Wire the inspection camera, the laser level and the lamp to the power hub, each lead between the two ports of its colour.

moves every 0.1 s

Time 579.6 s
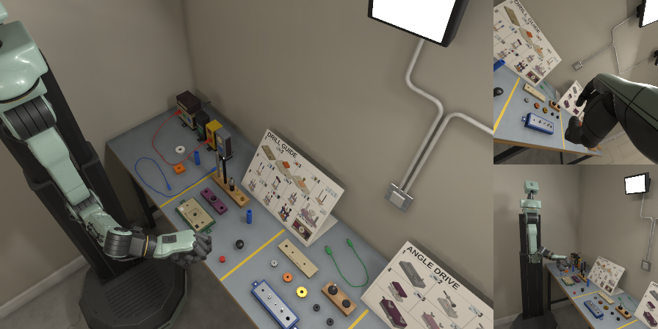C551 R458776372553582479583456534013t523533629i523579630m508552589r487548580e352779426

B503500475
B503500480
B502500485
R501500501500499500500 B501500492
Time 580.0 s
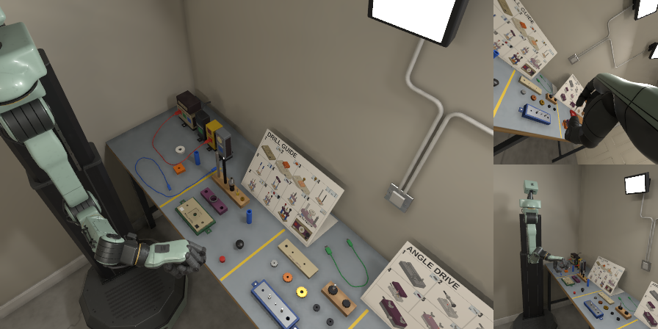C551 R454776365552582477584456530013t523533629i523579630m508552589r487548580e351779424

hold
B505500504
B512500511
B519500520
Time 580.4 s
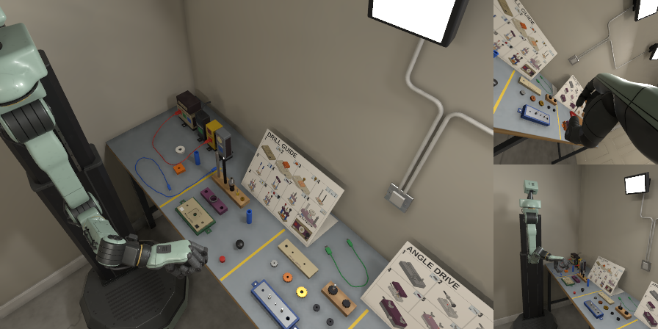C551 R457775364552582478584456532013t523533629i523579630m508552589r487548580e353779422

B526500528
B533501534
R502501500 B539501541
B544502545
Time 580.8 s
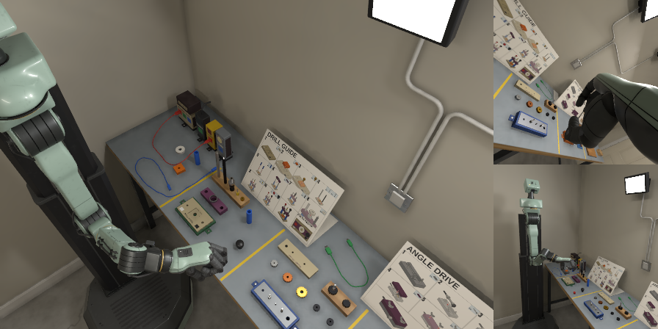C551 R474776364554582483580456540013t523533629i523579630m508552589r487548580e363779412

B549502550
B553503553
B557503556
R501500500 B561504558
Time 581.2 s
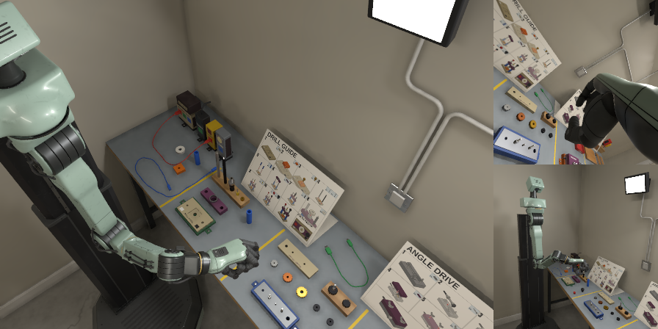C551 R499776368556582492573456552013t523533629i523579630m508552589r487548580e382779398

B562504560
B563504560
B563504559
B563504558
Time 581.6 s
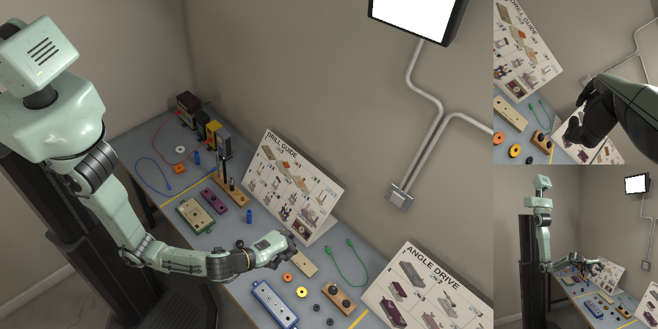C551 R528776378557582503562456565013t523533629i523579630m508552589r487548580e407779385

B560504556
B558504554
B555503550
B551503545
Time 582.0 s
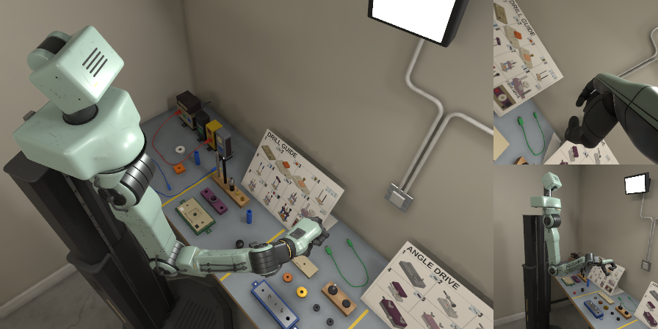C551 R552776390555583512550456574013t523533629i523579630m508552589r487548580e432779377

B546503542
B541502537
B535502530
B529501526
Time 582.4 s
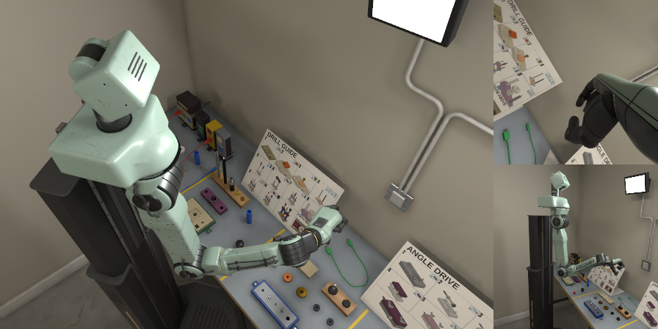C551 R567776401553583518541456580013t523533629i523579630m508552589r487548580e450779374

B522501519
R499499499 B514501513
B507501507
hold
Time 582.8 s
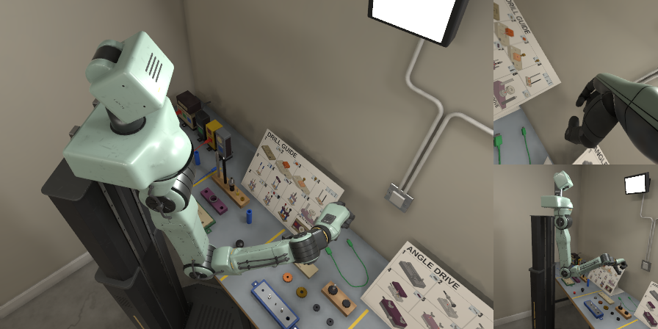C551 R572776404553583520539456581013t523533629i523579630m508552589r487548580e457779374

hold
hold
hold
hold
